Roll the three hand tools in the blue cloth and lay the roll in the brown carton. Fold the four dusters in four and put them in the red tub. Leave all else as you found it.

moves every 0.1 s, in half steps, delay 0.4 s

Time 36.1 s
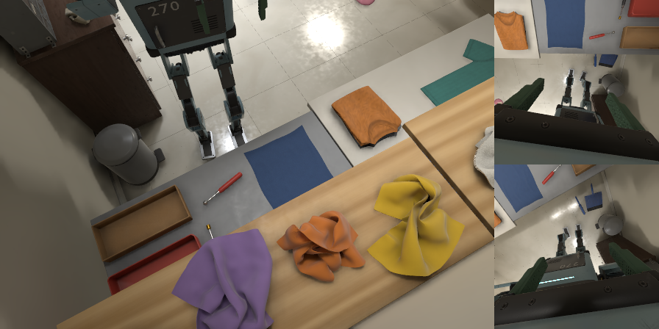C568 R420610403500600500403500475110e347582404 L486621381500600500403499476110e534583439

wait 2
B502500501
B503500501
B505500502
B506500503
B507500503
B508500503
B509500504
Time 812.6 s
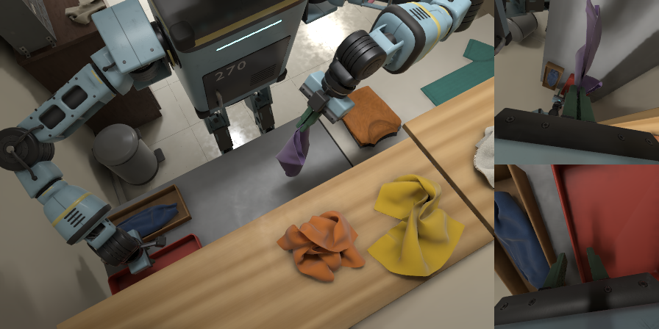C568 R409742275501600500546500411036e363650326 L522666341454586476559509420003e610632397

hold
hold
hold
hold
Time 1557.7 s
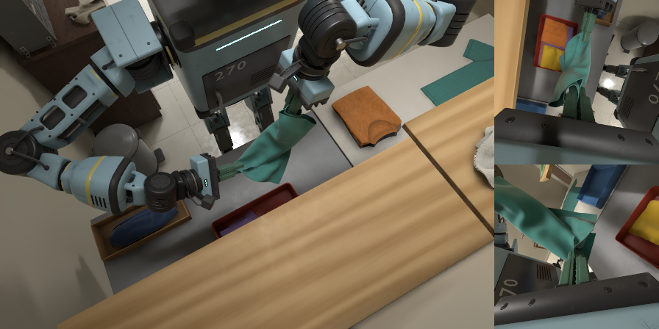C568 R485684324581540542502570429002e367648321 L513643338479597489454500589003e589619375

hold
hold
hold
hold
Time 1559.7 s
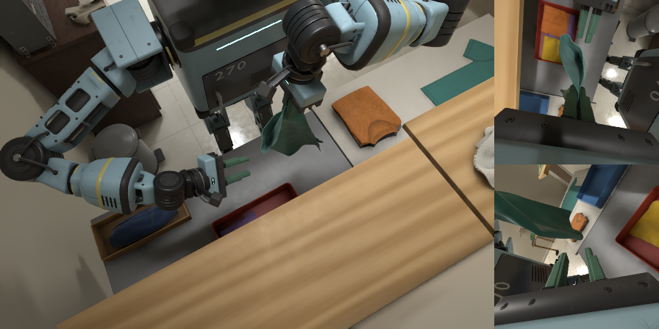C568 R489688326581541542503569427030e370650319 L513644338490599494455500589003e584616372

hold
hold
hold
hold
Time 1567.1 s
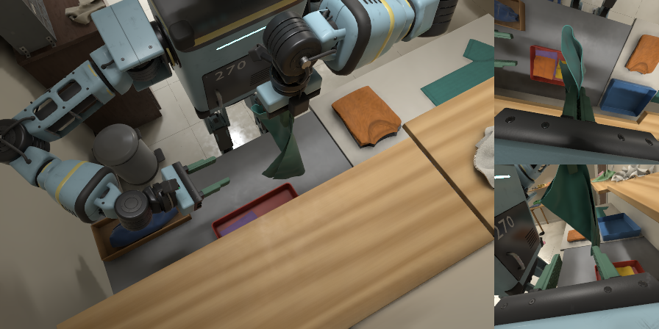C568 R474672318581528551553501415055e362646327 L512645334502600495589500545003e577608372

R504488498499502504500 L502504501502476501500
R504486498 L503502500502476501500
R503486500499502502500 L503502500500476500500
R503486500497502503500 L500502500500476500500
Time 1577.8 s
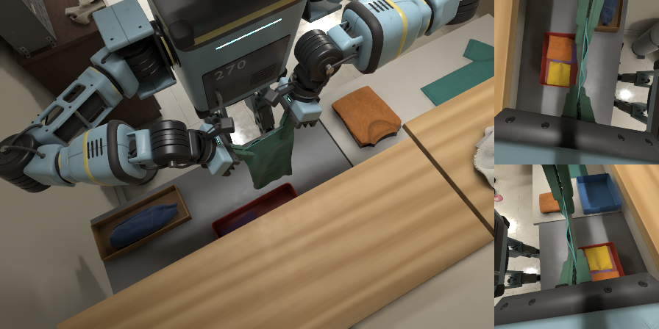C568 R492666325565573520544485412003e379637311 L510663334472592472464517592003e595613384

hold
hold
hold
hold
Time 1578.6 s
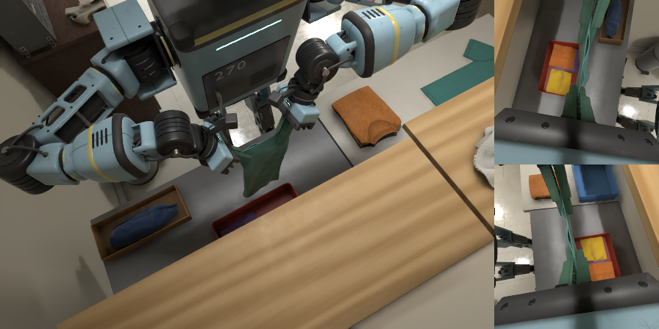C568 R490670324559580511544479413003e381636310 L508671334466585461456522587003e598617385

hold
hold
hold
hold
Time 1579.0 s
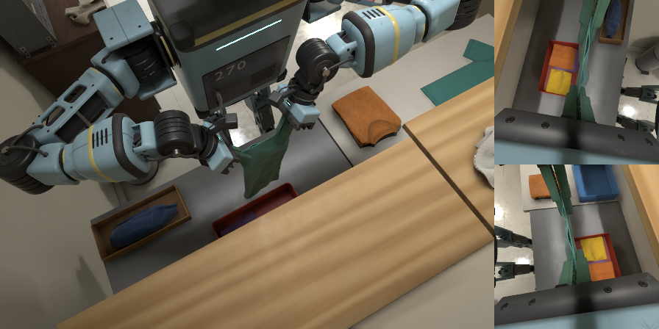C568 R490670324559580511544479413003e381636310 L508671334466585461456522587003e598617385

R498500499
hold
hold
hold
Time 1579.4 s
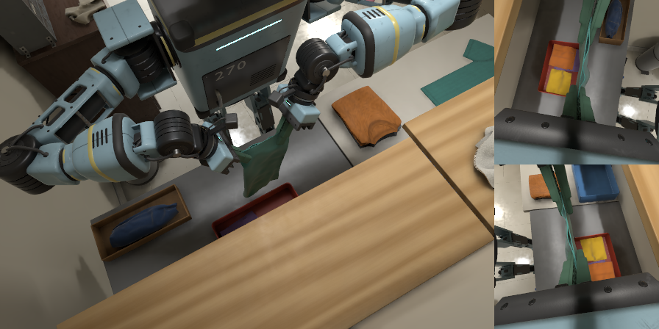C568 R490670324559580511545479413003e381636310 L508671334465585461456522587003e598617385

hold
R497514503 L502514501
R499528504502500501500 L500528503502500501500
R499534504e502504501 L499534504
R499534504503500503500 L500534503503500500500
R499532502 L497532503503500500500
R499536502500500503500 L499534502
R499534502 L499534502502500501500
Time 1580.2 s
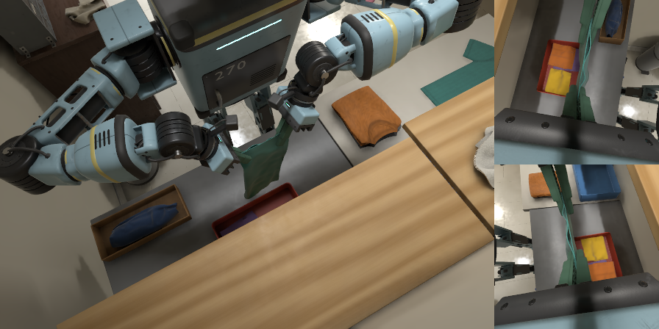C568 R489673325559580511545479413003e381637310 L508674334465585461456522587003e599619385

R500534503 L500534500
R500534500 L501534498498498499500
R500536500498500499500 L500536500e496516492
R500536500 L500536500497500497500e498516493
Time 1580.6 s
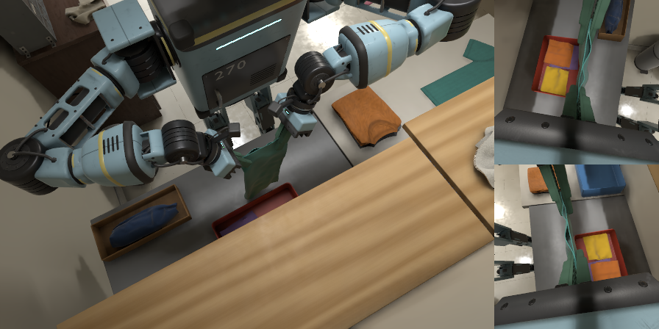C568 R489681325557581512545481413003e381639309 L508681335465586462456520588003e599623383

R500532497496500499500 L501532498e500518494
R501526496494500498500 L503526497494500498500e498516496
R504522495493500496500 L504522493491500495500
R506518487487500494500 L507516485487500494500
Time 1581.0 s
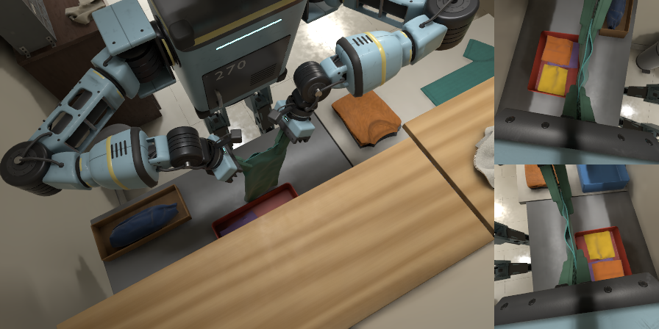C568 R489687325557581512545481413003e381642309 L508688335465586462456520587003e598628382

R511514478484500491500 L512514476485500493500
R514512470484500491500 L516512469485500493500
R518510466484500491500 L517512467484500491500
R518510466484500491500 L517512467484500491500
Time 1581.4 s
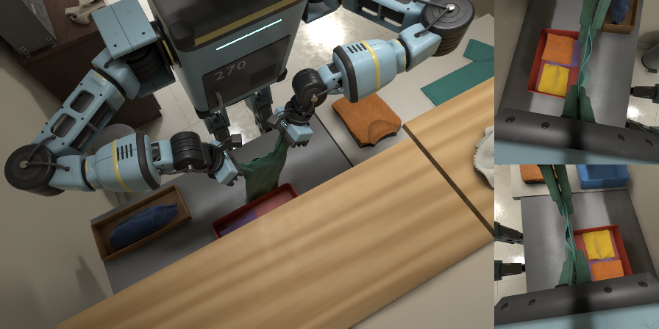C568 R490695325559581508544477414003e381645310 L508695334467585459456525586003e598631381

R516512469484500491500 L516510469484500491500
R513512472484500491500 L514510470484500491500
R512512473485500493500 L513512475484500491500
R512510473484502491500 L512512476482500493500
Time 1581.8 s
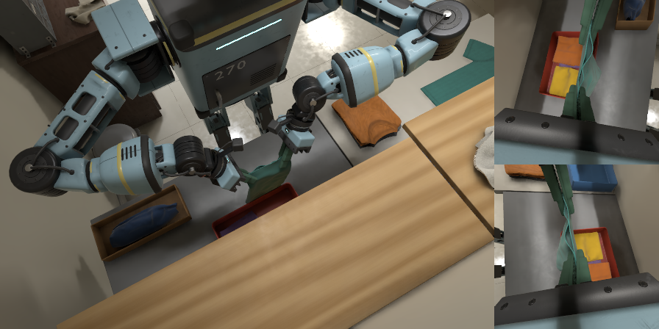C568 R493698319563577499543463417003e382647309 L512698328472581449458537583003e598635380

R513512475484502491500 L512512476482500493500
R512512476484500491500 L513512475484498491500e497514497
R512512476484500491500 L513510475484498491500e495512496
R512512476484500491500 L512512476484500491500
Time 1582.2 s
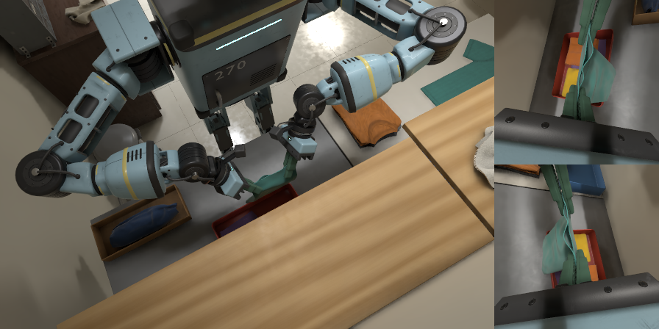C568 R496700312568573490540451423003e383650309 L515701321477576440461550578003e598638380

R512514476485500493500 L511516478485500493500
R511514475488500493500 L512514476487500494500
R512516476488500493500 L513516475490500494500
R512518476488500495500e510514498 L513518475490500494500
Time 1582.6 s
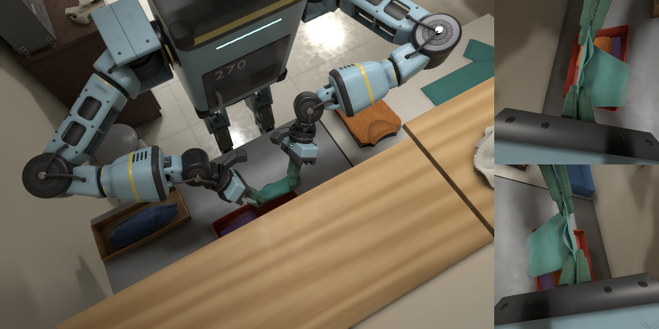C568 R499703307572566481536440429003e383654310 L518703316482569430464562570003e597642379

R512520476488500495500e510514498 L512520476488500495500
R513520475490500494500 L512520476488500495500
R511520478491500495500 L511518478490500494500
R506512487494500498500 L507510485
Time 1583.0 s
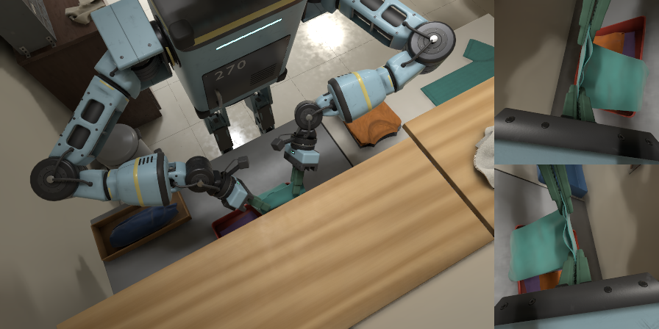C568 R502706301576560475533431436003e384658310 L520706310485563424468570564003e597647379

L503504497
hold
hold
hold
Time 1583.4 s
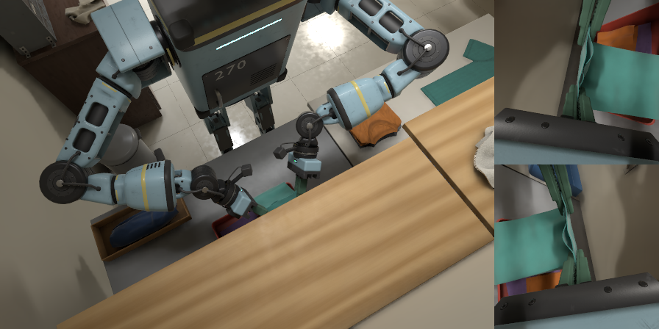C568 R505711296578555470530425441003e386662310 L523711305487557419471576558003e596652379

hold
hold
hold
hold
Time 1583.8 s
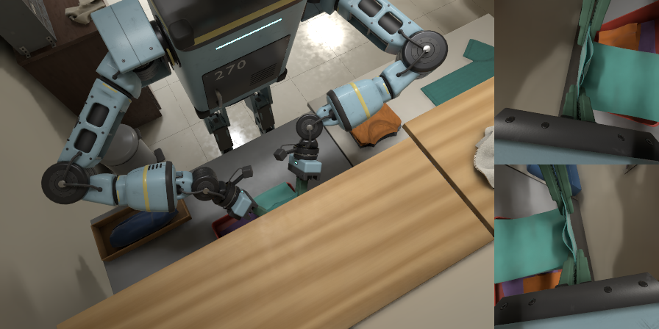C568 R505711296578554470530424442003e387662310 L523711305488556418471577557003e596652379

hold
R504504493498500499500 L504504493497500500500
R507508485497500497500 L506510487
R509510484497500497500 L509512484497500497500
R509510484497500497500 L509510484497502497500
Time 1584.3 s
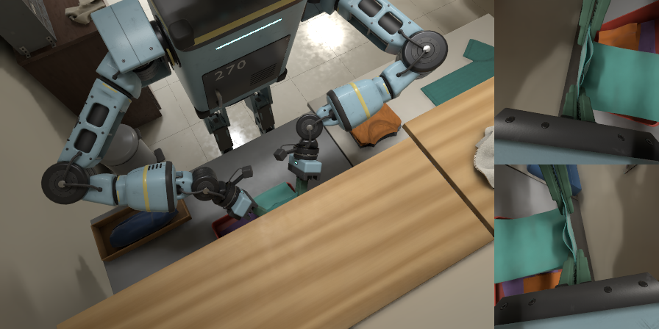C568 R505711296578554470530424442003e387662310 L523711305488557418471577557003e596652379

R507510485 L507508485
R507508485496500499500 L507508485496500499500
R509506484 L507508485
R509508484 L509508484e497500495
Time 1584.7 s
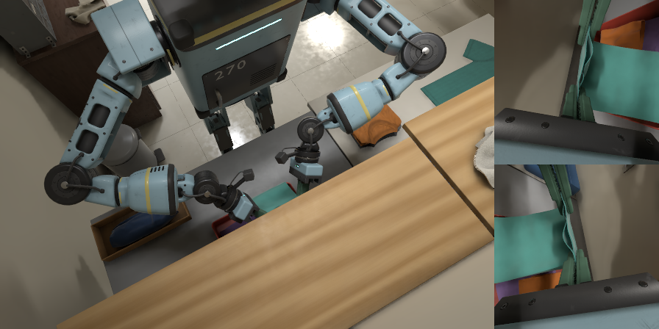C568 R506713293579553469529423443003e388664310 L525713302488555417472578556003e596654379

R509506484498500499500 L510506482498500499500
R507506485 L509506484
R505502491498500499500 L505502491498500499500
R503502497
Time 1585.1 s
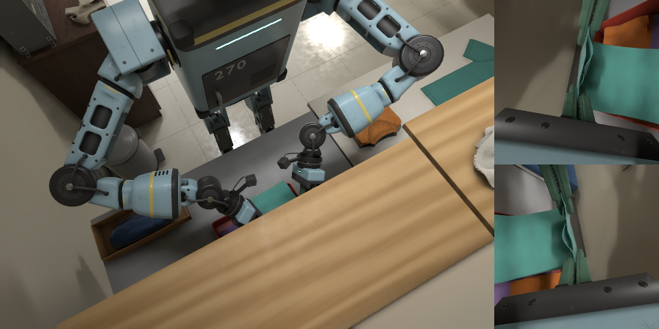C568 R508715290579552468529422445003e389665309 L526715299488553416472579555003e595656379

hold
L500500500
hold
hold
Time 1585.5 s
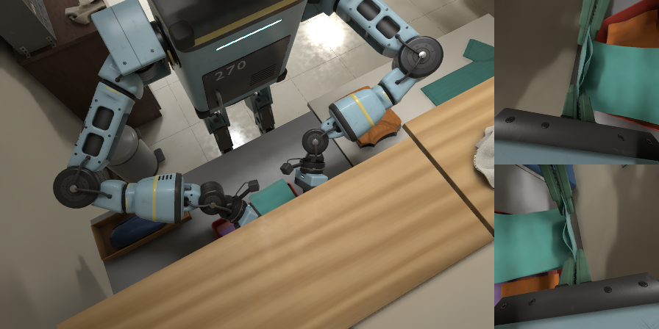C568 R509716287580551467528421446003e391666308 L528716295488553416473580554003e595656378

hold
hold
hold
hold
hold
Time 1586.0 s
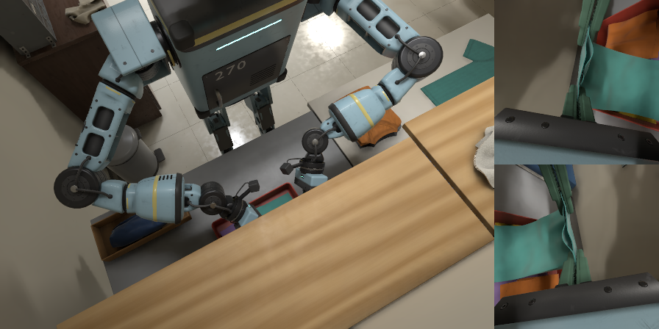C568 R509716287580551467528421446003e391667308 L528716296488553416473580554003e595656378

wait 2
R501512498503502503500 L501512498503500503500
R503524497508502506500 L503526497509500505500
R503530497509502508500 L504530498512500505500
R503528500511502509500 L503528500512500505500
R500530503511502509500 L500530503512500507500
R497528503512502507500 L497530503512500507500
R496530507513502506500 L498530506513500506500
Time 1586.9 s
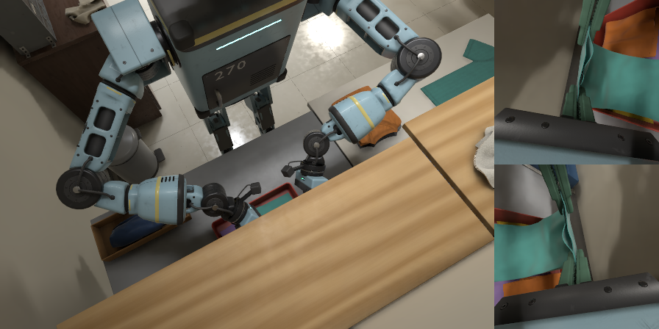C568 R510719286578554468530424442003e393667308 L528720295487556418471577557003e594657378

R495530509515500507500 L495530509515500507500e492492491
R494526510514500509500 L495526512515500507500e494490492
R491522514512500507500 L493522515513500506500
R492520519513500506500 L492522519513500506500
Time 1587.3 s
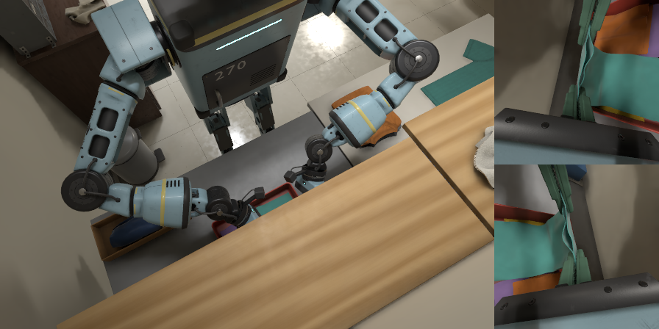C568 R510726287574561472533431435003e396666306 L528726296484562424468570564003e594658378

R489520522513500506500 L489520522513500506500
R489518522510500506500 L489518522512500505500
R489518522510500506500 L489518522512500505500
R489518522510500506500e504490495 L489518522510500506500
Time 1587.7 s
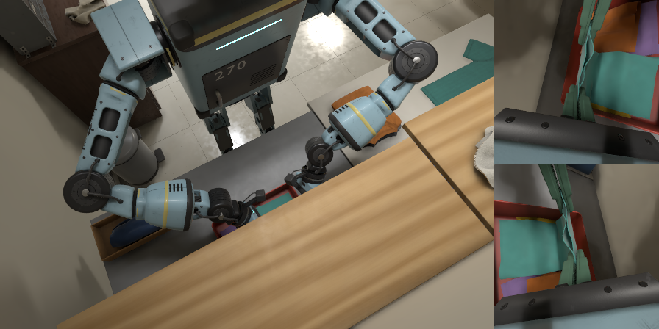C568 R508732289570568479536440429003e398665305 L527732298481569430464561571003e592657377

R489518519509500505500 L490518521509500505500
R490518518507500504500 L492520519509500505500
R489522519509500505500 L490522518509500505500
R490522518509500505500 L492522519509500502500
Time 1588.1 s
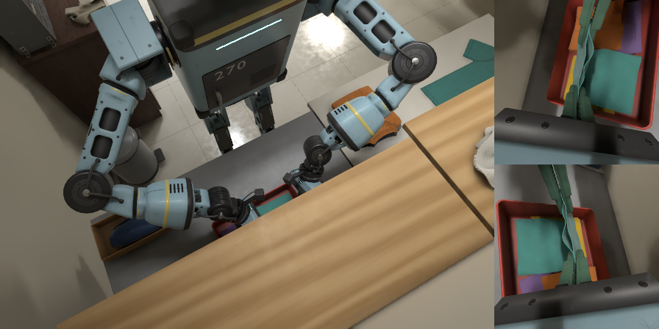C568 R506735294568572484538447425003e398664305 L525735303478574436462554575003e592657376

R491522516509500505500 L493522518509500502500
R491524516509500505500 L493522515509500505500
R493522512507500504500 L494522513507500504500
R495514506 L496514507504500501500
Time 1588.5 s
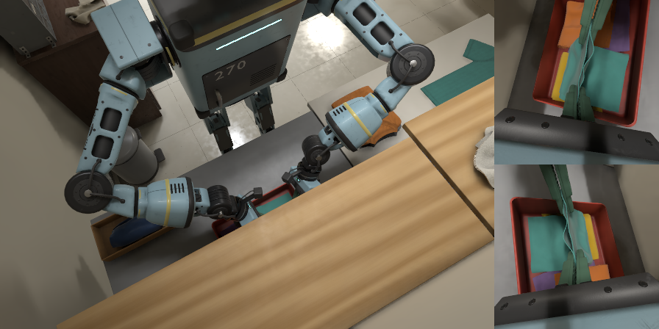C568 R504739298565575489540453421003e399663304 L523740307475577441460547579003e591658376

L499506504502500501500
R500500500
hold
hold
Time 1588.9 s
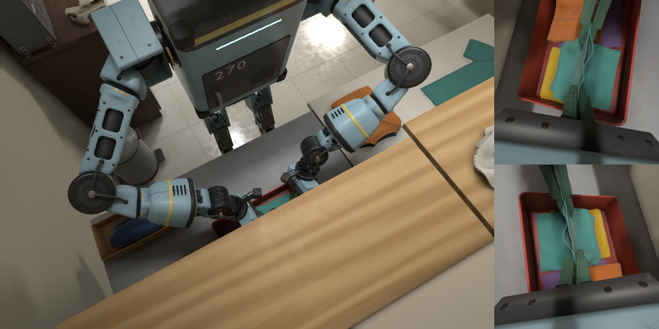C568 R502745302563578494542460418003e400664304 L521745310473580446459541581003e590660376

R497506503502500501500 L497506503
R496512507 L496512507502500501500
R495516509500500503500 L495516509
R495514509 L495516509
R495516509500500503500 L494516510503500500500
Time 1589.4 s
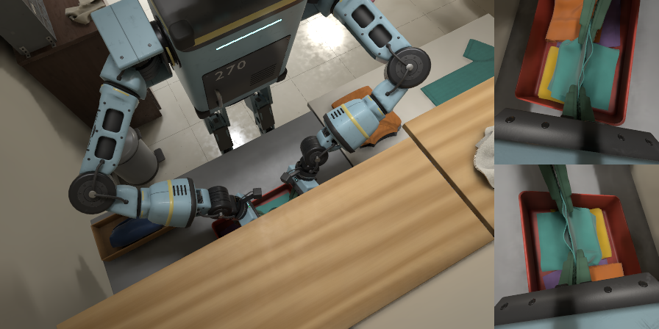C568 R502745302563578494542460418003e400665304 L521745311473580446459541582003e590661376

R495514509 L495514509
R498508506 L498508506e497502497
Le497498497
hold
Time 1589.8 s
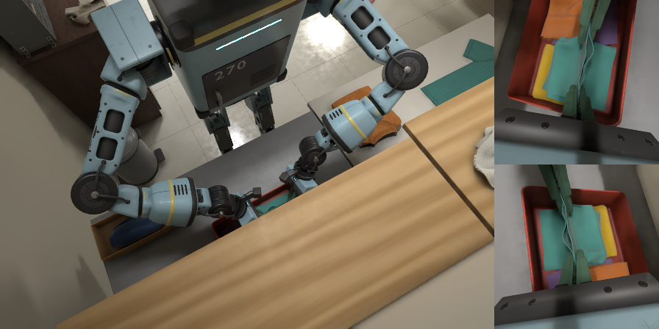C568 R501748303562579494542461418003e400666305 L520749312472580447459540582003e590664377

hold
hold
hold
R500500500500502500523 L500500500500500500523
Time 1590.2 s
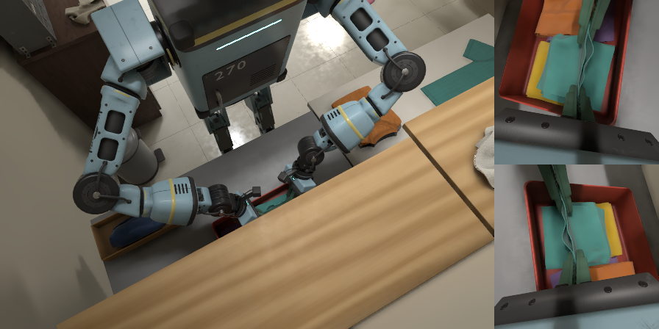C568 R500750305561579494542461418003e400668305 L519751314473581448459539582003e589665377

hold
hold
hold
hold
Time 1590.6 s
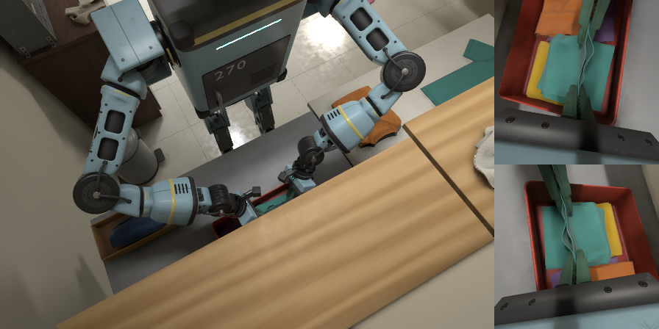C568 R500750305561579494543461418003e400668305 L519751314473581448459539582003e589664377

hold
hold
hold
R491488505 L501488508
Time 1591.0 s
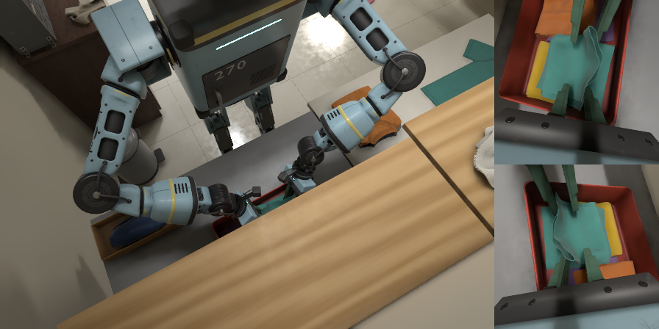C568 R500750305561579494542461418026e400668306 L519751314473581448459539582026e589664377

R484476510 L500476518
R480470512 L502472523
R480472512 L502474523
R482472509 L502472520
R484470507 L503470518
R484470507 L503470518
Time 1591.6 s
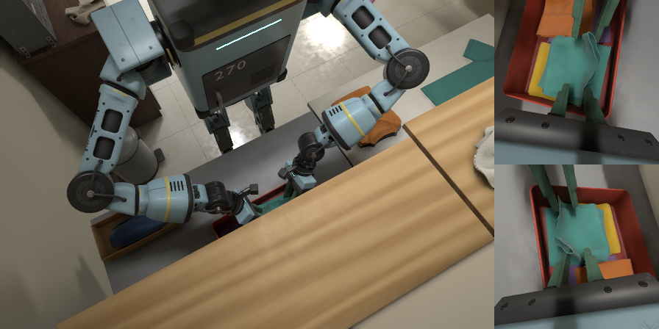C568 R498747306561579494542461418026e397667306 L519747316473581448459539582026e591663378

R482470509 L503470518
R485470508 L504468517e513476506
R485470506 L504468517e513474506
R485468506 L504470517e512476507
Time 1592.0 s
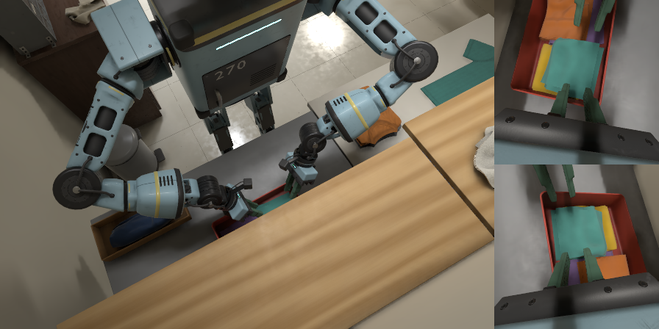C568 R494740308561579494542461418026e392663307 L520741321473581448459539582026e595660380

R486466504 L504468514e512478507
R488468505 L504466514e512476507
R489472504 L505470512e511478509
R493480502 L503480505e506484505
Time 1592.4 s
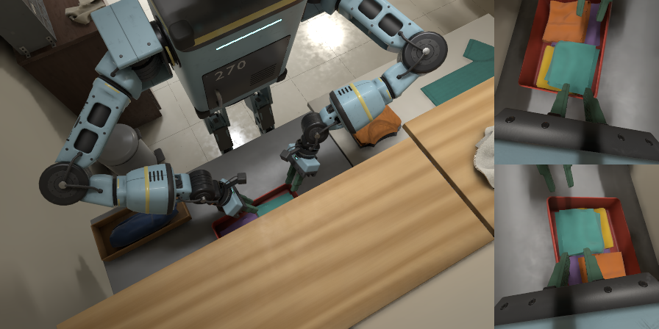C568 R490733310561579494542461418026e387659308 L521734325473581448459539582026e598655382

Le502494501
L499502502
hold
R502500501502500501506 L500498503500498500540
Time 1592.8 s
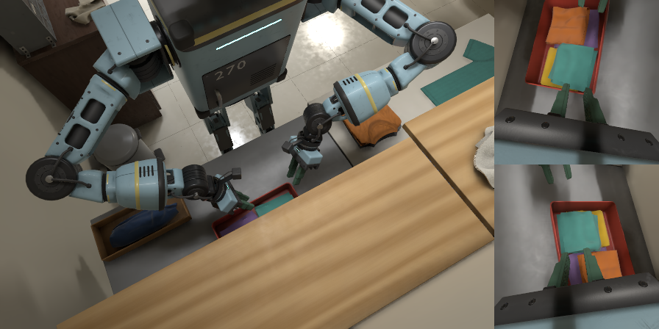C568 R488727310561579494542461418026e383655310 L522728327473581448459539582026e601650384

R499504504502502510500 L505486512504498498540
R496508507505504519500 L512476523510498498540
R498510509505504522500e535490477 L517470530511496496530
R498512509504506524500 L517470533512496495500
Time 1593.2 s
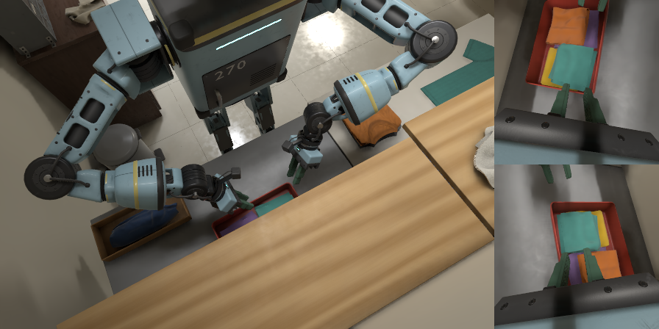C568 R488726311561579494542462418026e382654310 L522727328473581448459539582028e601649384

R496512507505506525500 L517468533514498496500e506450508
R498510506506504524500 L518466531511498496500e505446512
R498512506505504522500 L518466531511498496500e506452515
R496514507504506524500 L521466531514496496500
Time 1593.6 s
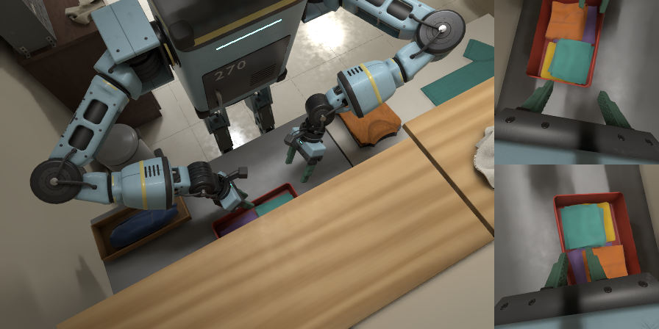C568 R487728312549587495544470416032e387653307 L524722333476585453458535584080e602644385

R498514506504504524500 L523464532515496494500
R499514504503502521500 L524462533515498492500
R500516503503502518500 L525462532515498492500
R499516504503502518500 L527460533516498493500
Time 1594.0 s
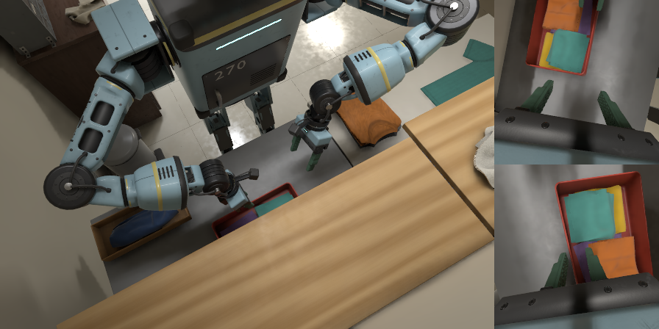C568 R486731314533594497545481413032e396652303 L528714340479589460457528586080e604633388

R499518504502502520500 L529458534516498493500
R500518503502502520500 L530458536516498493500
R499520504503500518500 L533458535518496491500
R500518503503500518500 L530458533515496492500
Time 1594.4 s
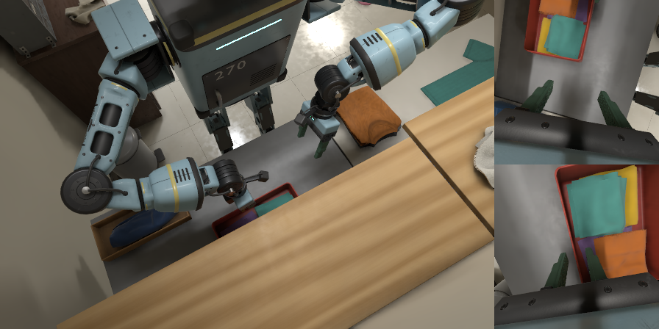C568 R486734315517598499546491412032e405652300 L534705348485594470456521587080e606622392

R499512502 L517474520509500495500
L505492507504500498500
L500500500
R501500498500500500500
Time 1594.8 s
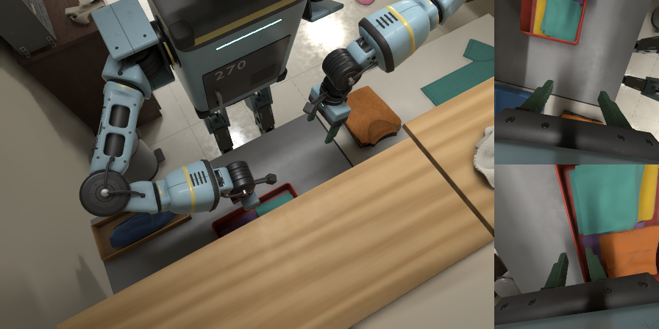C568 R486738316503600501546499411032e414653298 L541696356491598482455512588080e607613400

hold
hold
R500510500
R500524500
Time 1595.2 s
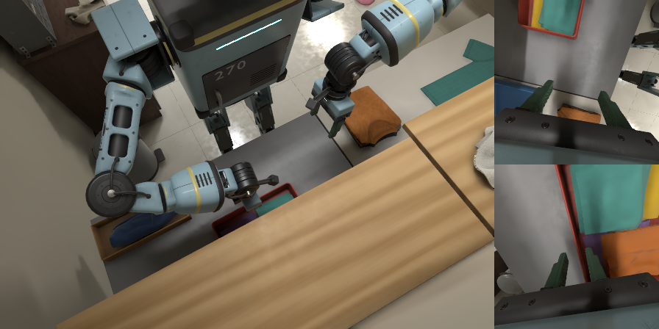C568 R486739316500600501546501411032e417654298 L542694357492598484455511589080e608611403

R500530500
R500528500
R500526500
R498526499
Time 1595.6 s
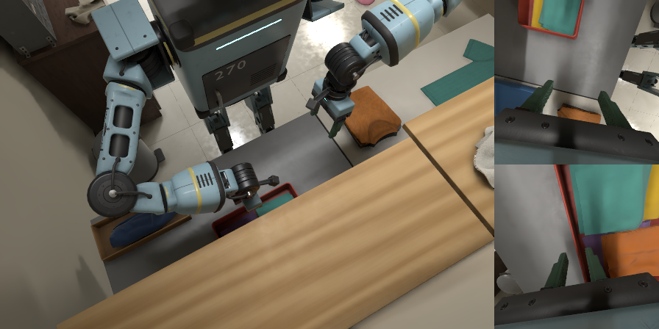C568 R486741316500600501546501411032e417655298 L542694357492598484455511589080e608611403

R500528497
R501526498
R500516500
hold
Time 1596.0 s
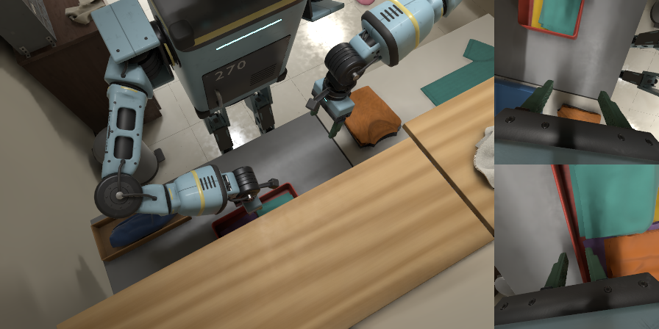C568 R486747316500600501546501411032e418658299 L542694357492598484455511589080e608611403

hold
R500500500500500500495
hold
R500500500500500500495
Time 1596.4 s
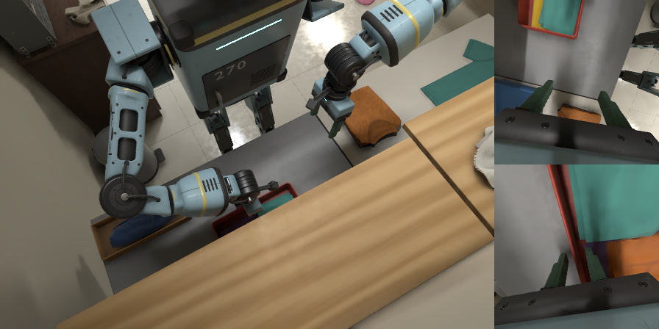C568 R486751315500600501546501411032e419661299 L542694357492598484455511589080e608611403

hold
R500500500500500500495
hold
R500500500500500500495
hold
